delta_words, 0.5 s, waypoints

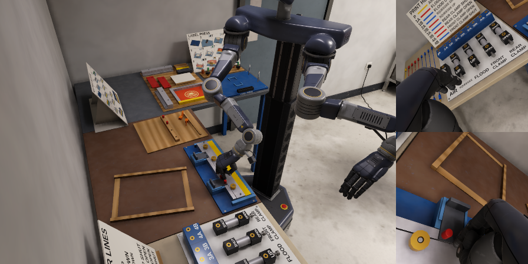R 113 957 931, 1 100 -1, -99 0 -14, 0, tips 21 44 80, 17 46 124, 6 44 74, -10 40 67, -23 39 60. L 530 740 677, 0 100 0, 91 0 42, 96, tips 15 12 123, 21 -106 124, 4 -106 125, -13 -107 122, -28 -104 102. Base. Camera 1014, -1 60 80, 100 1 0

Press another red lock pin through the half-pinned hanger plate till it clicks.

R left 7 up 17 tipaway 1t501501500i499508503m500500500r500500500l500500500 L left 1 B500500500
